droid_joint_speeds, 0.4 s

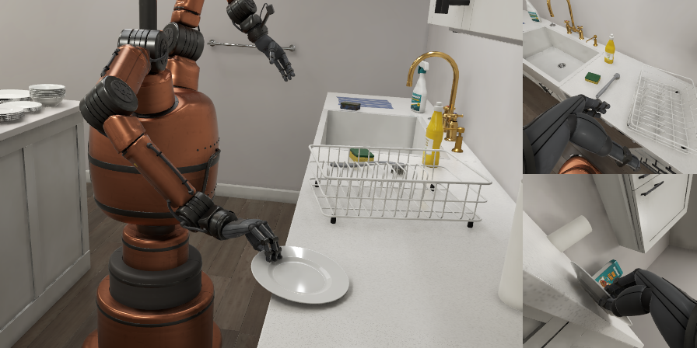R joints -92 -81 -137 84 -52 -54 -30, 456 -600 28, 65 -40 -64, 54 -34 77, 0, tips 14 37 104, 19 49 106, 4 49 105, -10 49 101. L joints -38 6 -7 144 90 -27 4, 379 28 335, 37 -67 -64, -54 -72 44, 81, tips 13 10 103, 18 -89 104, 3 -89 105, -11 -90 102. Torso joints 303. Camera 562 -1591 511, -13 95 -30, 99 15 5

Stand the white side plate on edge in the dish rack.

[-0.01, 0.47, 0.11, 0.16, 0.31, 0.55, 0.01, 1.00, 0.000, 0.000, 0.000, 0.000, 0.002, 0.000, 0.000, 0.000, 0.000, 0.000, 0.000, 0.000, 0.00, 0.00, 0.00, 0.00, 0.00, 0.00, 0.00, 0.00, 0.000, 0.000, 0.000, 0.000, 0.000, 0.000, 0.000, 0.000, 0.000, 0.000, 0.000, 0.000, 0.000]
